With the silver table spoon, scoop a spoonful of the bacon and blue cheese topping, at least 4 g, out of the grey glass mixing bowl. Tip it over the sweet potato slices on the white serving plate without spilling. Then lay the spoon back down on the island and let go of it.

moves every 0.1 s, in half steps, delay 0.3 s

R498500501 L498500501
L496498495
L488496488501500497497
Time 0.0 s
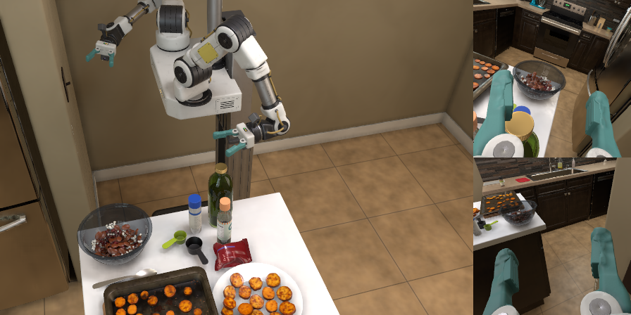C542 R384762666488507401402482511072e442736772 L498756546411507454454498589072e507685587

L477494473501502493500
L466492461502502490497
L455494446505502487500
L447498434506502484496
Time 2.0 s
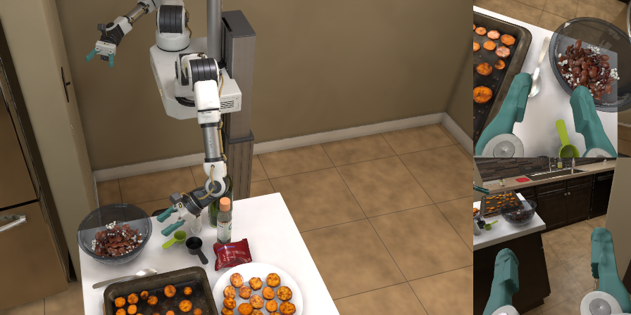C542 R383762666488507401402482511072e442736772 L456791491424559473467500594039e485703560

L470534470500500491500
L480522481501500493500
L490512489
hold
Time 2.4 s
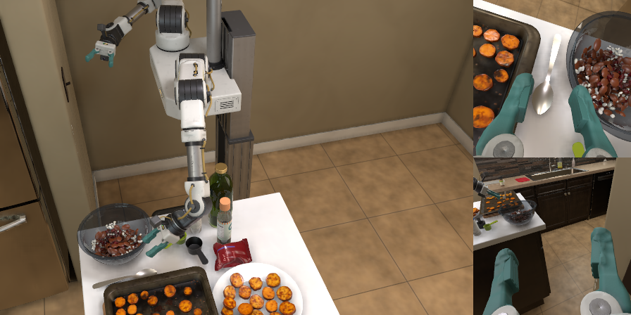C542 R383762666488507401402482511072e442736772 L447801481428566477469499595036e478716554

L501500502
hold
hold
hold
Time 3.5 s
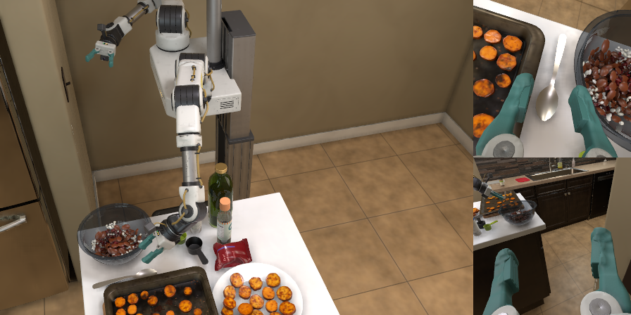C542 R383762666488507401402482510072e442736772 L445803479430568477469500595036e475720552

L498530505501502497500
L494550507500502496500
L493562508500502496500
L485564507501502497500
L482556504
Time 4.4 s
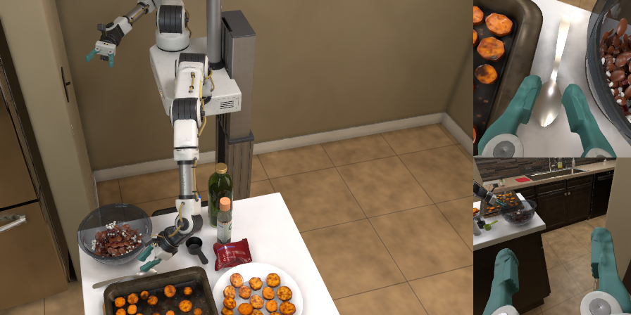C542 R383762666488507401402482510072e442736772 L442819480432570479471500596022e473732551

hold
hold
hold
L496506500
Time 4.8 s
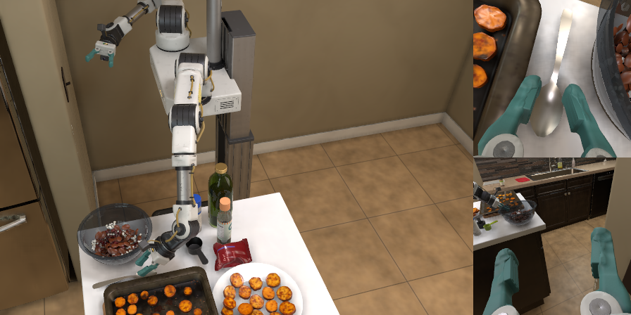C542 R383762666488507401402482510072e442736772 L440823480432570479471500596022e472736550

L488516499
L480526500
L476532500
L478532499
L482528499
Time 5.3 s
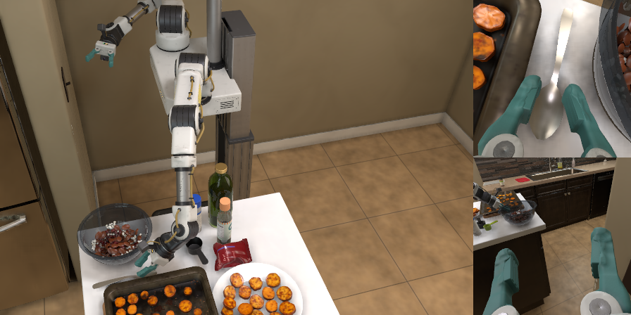C542 R383762666488507401402482511072e442736772 L439825480432570479471500596022e472738551

L489520501
L494514501
hold
hold
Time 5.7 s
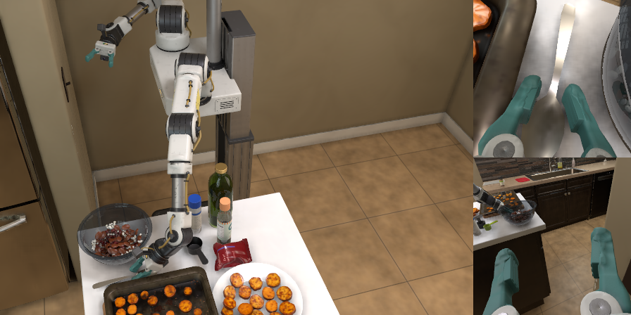C542 R383762666488507401402482510072e442736772 L435831479432570479471500596022e470746551

hold
L499500503500500500478
hold
hold
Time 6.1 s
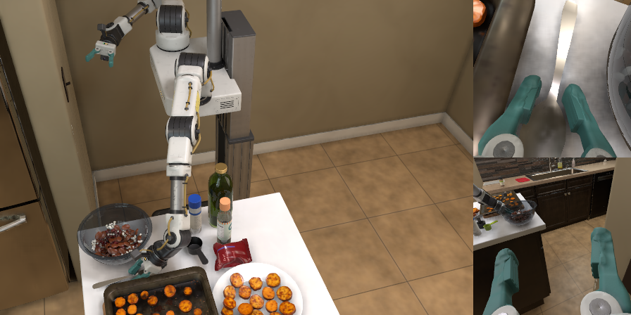C542 R383762666488507401402482511072e442736772 L434833479432570479471500596022e470749552

hold
hold
hold
hold
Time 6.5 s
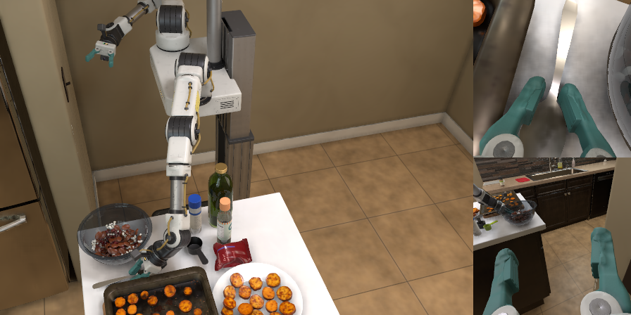C542 R383762666488507401402482511072e442736772 L434833479432570479471500596008e469748552

hold
R502502490497498499500 L503494501
R504504476497496497494 L508486503
R506510455493492494500 L517474503
R509514439490488492488 L523462502
R512520422487486491500 L529446502e522442494
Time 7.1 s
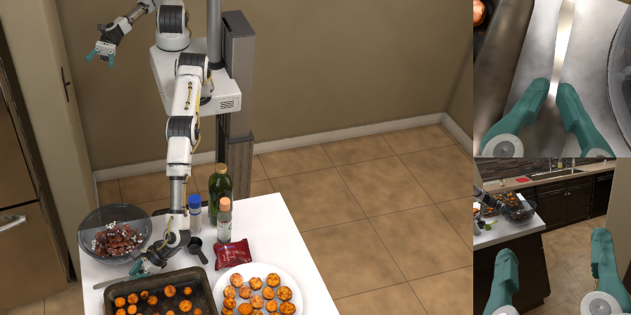C542 R383762666489507401402483510072e441737772 L434833479432570479471500596007e469748552

R515522409486484489494 L533432505
R517522404486482489500 L535416504500502500500
R517522404486482489494 L532410507502502499500
R517522404486484489500 L523406516504498500500
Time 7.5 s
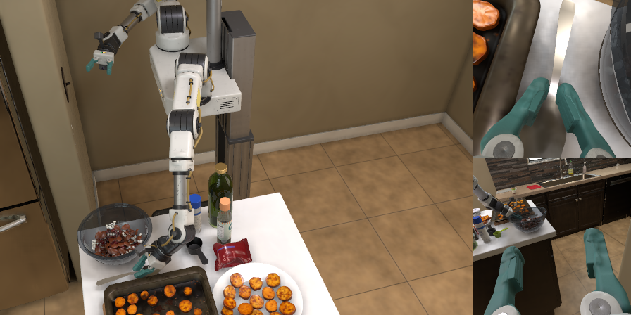C542 R385765653496500400401488504060e429745769 L438827479432570479470500595007e472740551

R522520404486486489496 L512406530506492499500
R527516406489490490500 L495408546511484499500
R532514408492492493500 L481410564515478500500
R537510408497496493500e473556422 L471414575519472498500
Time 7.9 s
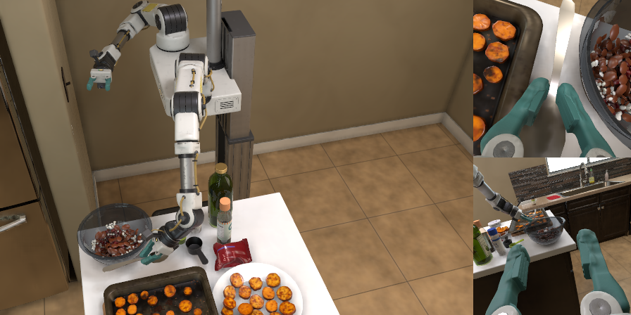C542 R388770633508490401400496492048e412759756 L444810480432570479470500595007e474722552

R537508414497498495500 L469422576519472498500
R526504446 L481450553513482499500
R512500479500500500497e486502480 L492478526
R507498490500500500495e485490492 L497490512504496500500
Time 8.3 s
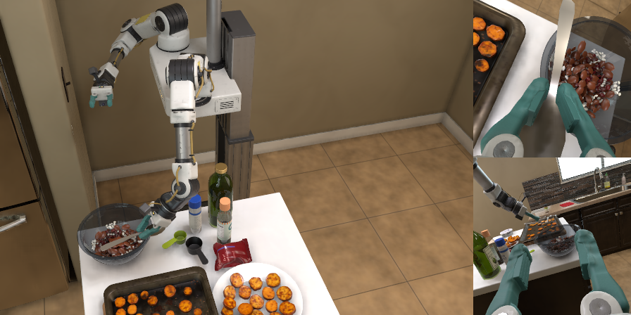C542 R394773614514483402401501485044e404772740 L442792491437573475456492589007e471699561

R520502462501498497500e486508465 L486470535508486498500
R530504437498498496500e490526441 L475452560513478499500
R525502453e489514452 L480460551510482498500
R510500484e484490479
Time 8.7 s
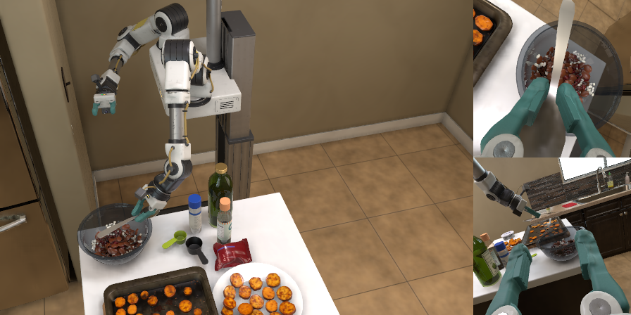C542 R398774606515483403401503485044e402774734 L439786498439575474448487584007e468691567

Re479476497
Re477472498
Re474466497
Re473460495
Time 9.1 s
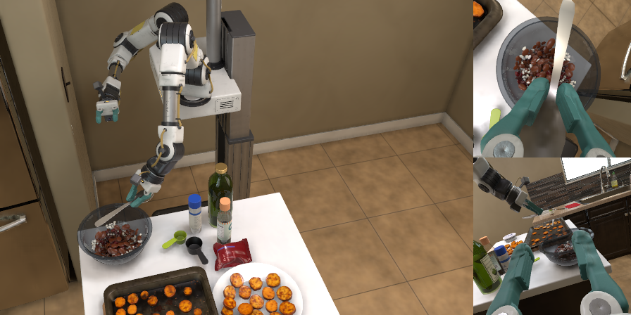C542 R401774597515482403401504484039e398775725 L435780506443578472439483577007e466683575

Re470456492
R504498498500500500497e470456483 L500494509501498502500
R519502465501498497500e482490456 L486478537507486501500
R530502436500498496500e497526433 L476462562513476499500
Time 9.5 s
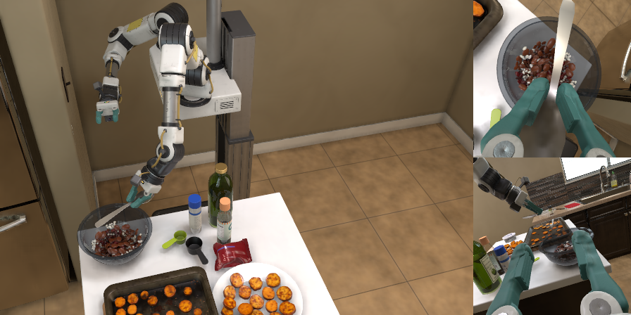C542 R402774597515482403401504484039e394769725 L435780506443578472439483577007e466683575

R527502448e499524445 L479468554512482497500
R511502482499500498500e494498474 L492484526
R506500489499500498497e491488480 L498492514504496500500
R520504458e497502451 L490480531506488499500
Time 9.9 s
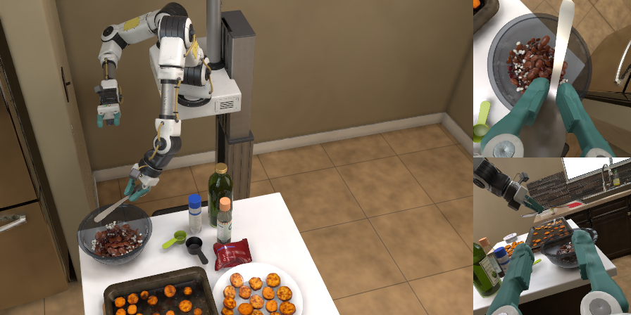C542 R405775590516482403402505482038e390766717 L432776512446579470432480571007e466679582

R536506426498498496497e499508417 L481472549511482499500
R543506412497498495500e505508401 L483472548510482498500
R543506407497498495497e511504396 L489482534512480501500
R543506407499498494500 L494490516523462511500
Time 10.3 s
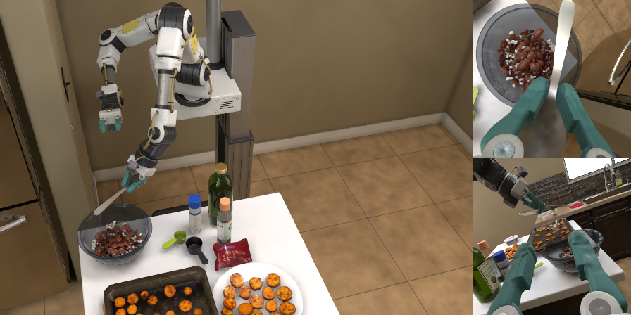C542 R407775584516481403402507482033e389766709 L430773517448580471428477565007e465676587

R545506406499498494497 L499496507539438522500
R544508409499498494500 L501498502549418530500
R542506410498498496500 L502498504555408534500
R536502417498498496500 L502498504558404535500
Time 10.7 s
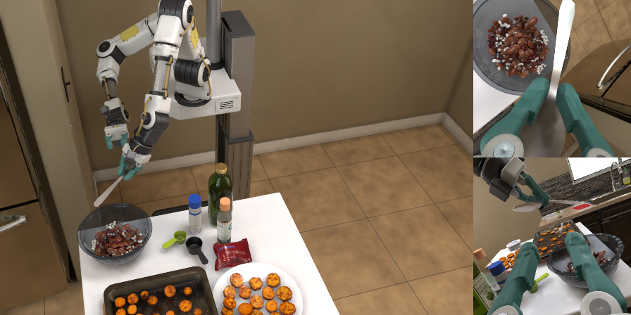C542 R416777565518479404403510480027e391767689 L427770523452582470418470549007e465673594

R531498424 L502496504558404535500
R522494434501500497500 L500496504557404533500
R517490441501500497497 L502498504557402533500
R513488452 L502498504557402533500
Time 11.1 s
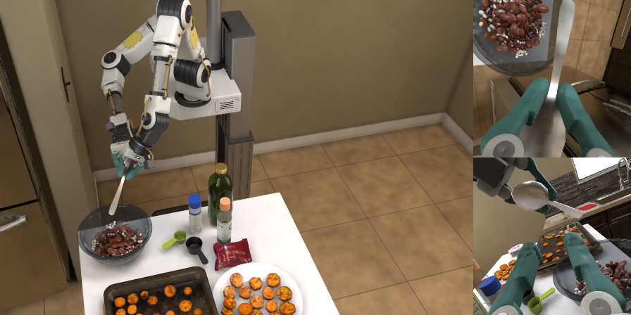C542 R424778546519477405403513477024e399766669 L427770523451582471419445480007e464673595

R509488463 L502498504555406534500
R506492475 L502496504549416530500
R504492485 L502498504540430525500
L502496504525460515500
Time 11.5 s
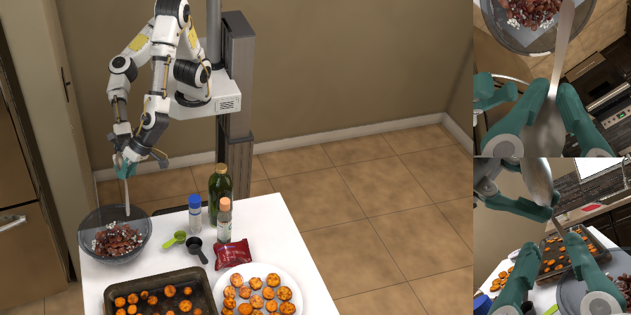C542 R428777533519477405404514477024e409762657 L427770523452582471469452418007e462673595

hold
R502498504 L501496502500498500500
hold
hold
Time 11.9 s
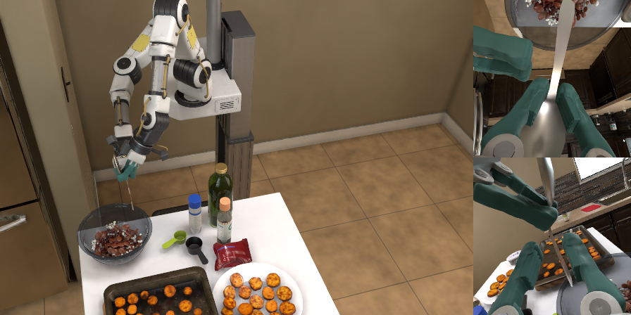C542 R428776529519477405404514477021e413761653 L427770523451582471518477404007e461673595

L502498504
hold
R502498504
hold
hold
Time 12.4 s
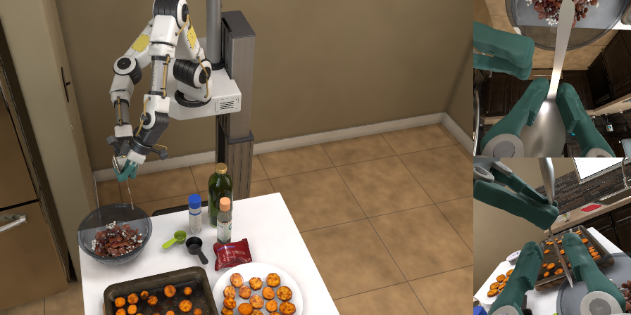C542 R428776529519477405404514477021e413761653 L427770523452582470519477405007e461673596

hold
hold
R503496505
R503496507 L503496505
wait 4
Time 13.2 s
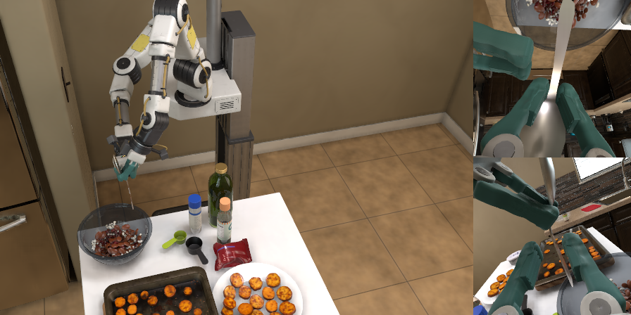C542 R428776529519477405404514477021e412761653 L427770523452582470519477405007e461673596

hold
Re501486493
hold
R503496497e509482487
R504494489
R507490477
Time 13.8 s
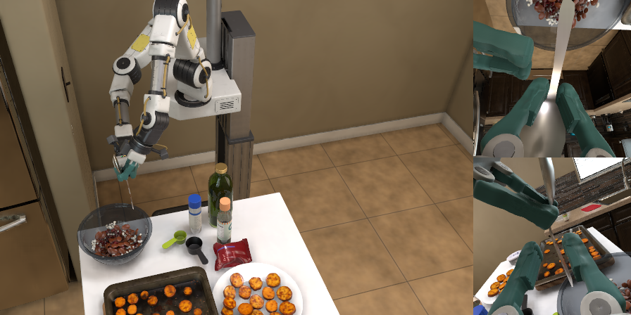C542 R429776529519477405404514477021e412760653 L427770524452582470519477405007e461673596

R510490469
R510490469
R509490476
R506492489
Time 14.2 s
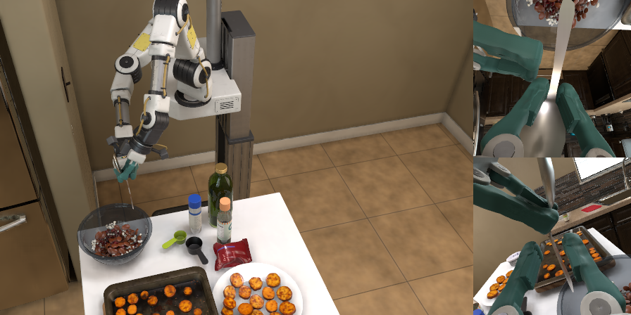C542 R429775527519477405404514477021e415757649 L427770524452582470519477405007e461673596

hold
hold
R500498504500502500479
hold
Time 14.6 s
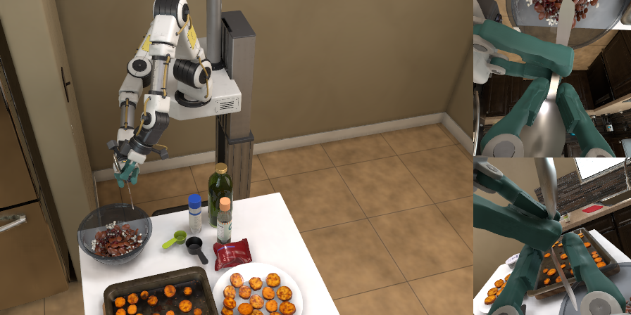C542 R431774521519477405404514477021e426757644 L427770523452582470519477405007e461673596

hold
hold
hold
hold
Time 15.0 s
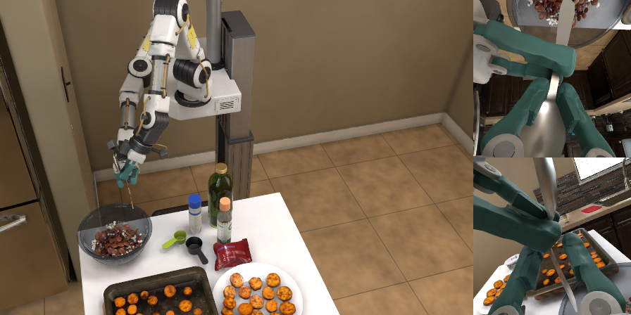C542 R430774521519477404404514478009e426757644 L427770524452582470519477405007e461673596

L501498502500500500523
hold
R503496505
hold
hold
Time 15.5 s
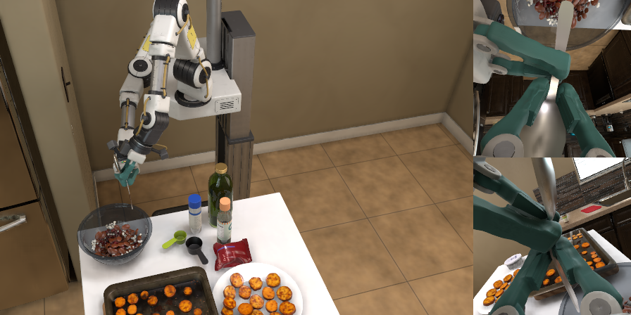C542 R430774521519477404404514478001e426757644 L427770524452582471519477405007e461673596

L502498504
hold
L507490506
L511480510
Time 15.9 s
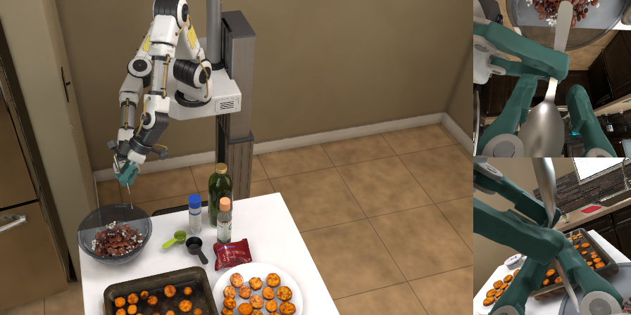C542 R430774521518477404404514478001e426757644 L427770523452582471519477405030e461673596

L517468514
L524460518
R503496505502494481500 L525462517
R503496505508488455500 L519468513
R502498504513482428500 L510480508490518493500
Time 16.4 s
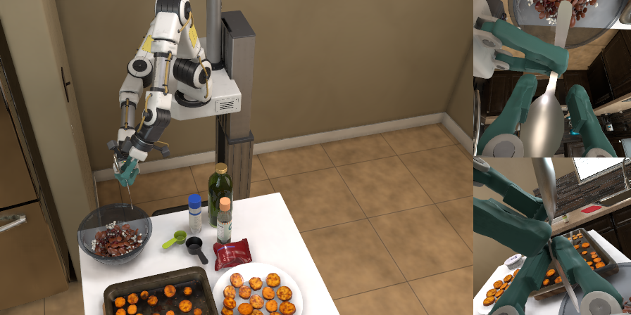C542 R430774521519477404404514478001e426757644 L429767525452582470519477405030e463671599

R499498503517480413500 L504490505475542485500
R501498502518478406500 L502498504460566476500
R502496504520476405500 L502498504452580474500
R503496505518476406500 L502498504449586471500
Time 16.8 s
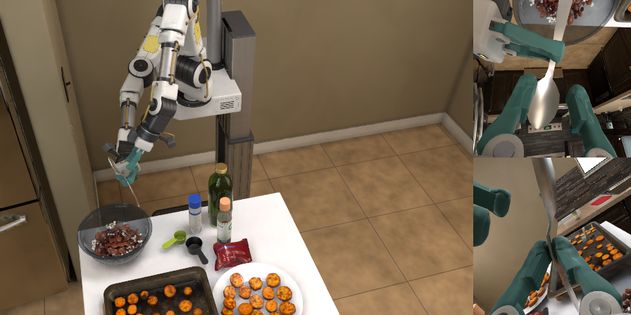C542 R431774521519477405413541473001e426757644 L433760527452582470515475404030e468669604

R503496505517476404500 L502498504448588469500
R503498505517478404500 L502498504447588467500
R502498504518476406500 L501498502448586469500
R502496504518478410500 L501496502446588470500
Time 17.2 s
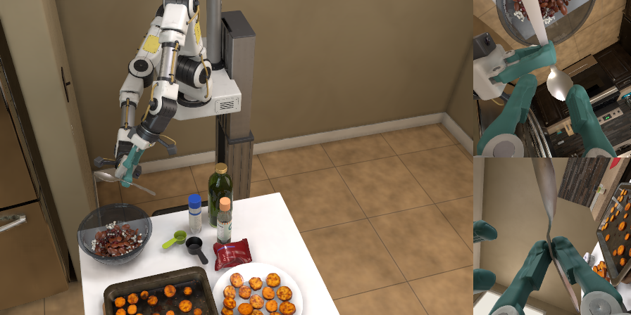C542 R430774521519477405461588471001e426756644 L433760527451582471462450422030e468669604

R502496504516480420500 L502498504448588469500
R503496505510488445500 L502498504448588469500
R503498505504494476500 L502498504448586469500
L502496504446588470500
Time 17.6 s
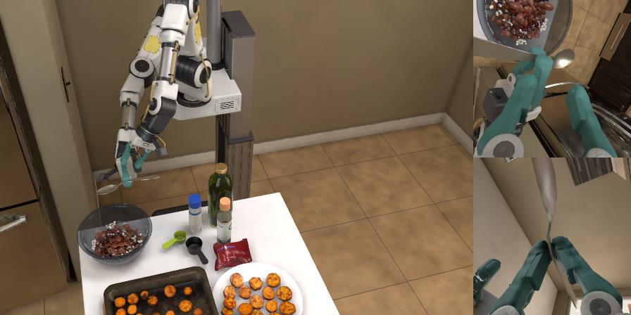C542 R430774521519477405527595482001e427757644 L433760527451582470419445480030e468669604

L502496504448586469500
L502498504448588469500
L502498504449586471500
L502498504452582472500
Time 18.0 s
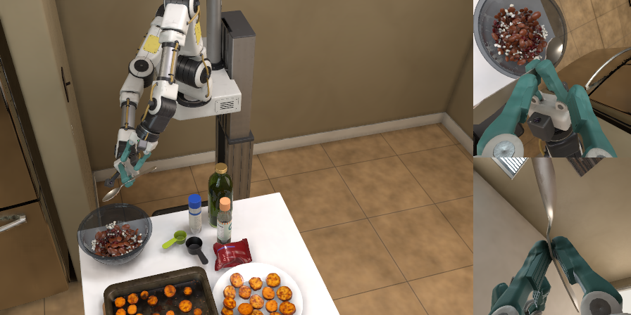C542 R430774521519477405551585489001e426757644 L433760527452582470418469548030e468669604

L503498501457572474500
L501496502470550483500
L502498504485524492500
hold
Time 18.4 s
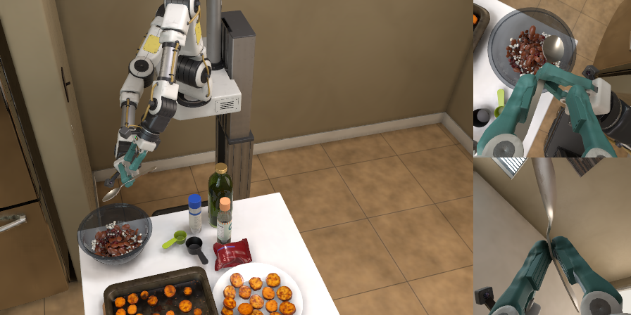C542 R430774521519477405551586489001e426756644 L433761527451582470459508591030e469669604

L502498504500500500500
hold
hold
L503508501
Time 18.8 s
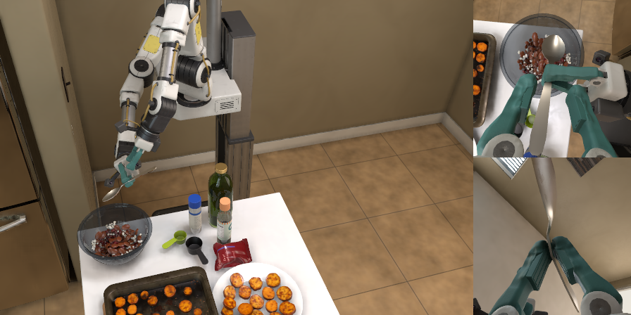C542 R430774521519477405550586489001e426756644 L433761527451582470481523595030e469669604

L504520498
L504536494e492510464
L502544490
L505540491
L506532495
